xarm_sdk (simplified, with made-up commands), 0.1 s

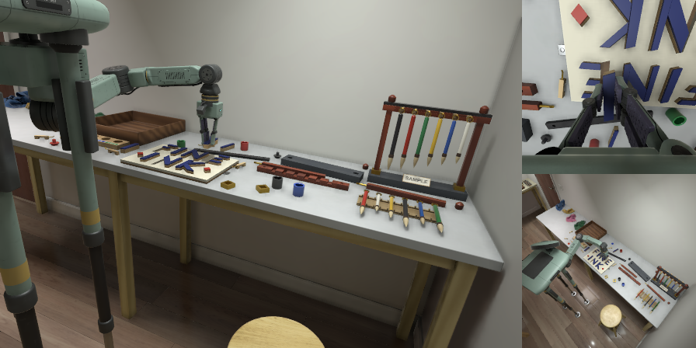R 576 -335 902, 1 0 -100, 19 98 0, 17. Base. Camera -609 -654 1243, 93 8 -36, 12 -99 8
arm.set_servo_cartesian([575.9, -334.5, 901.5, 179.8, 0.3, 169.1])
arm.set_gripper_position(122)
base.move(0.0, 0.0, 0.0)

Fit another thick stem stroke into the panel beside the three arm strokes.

arm.set_servo_cartesian([568.7, -339.8, 877.2, 180.1, -0.2, 165.2])
arm.set_gripper_position(0)
base.move(0.2, -0.1, 0.0)
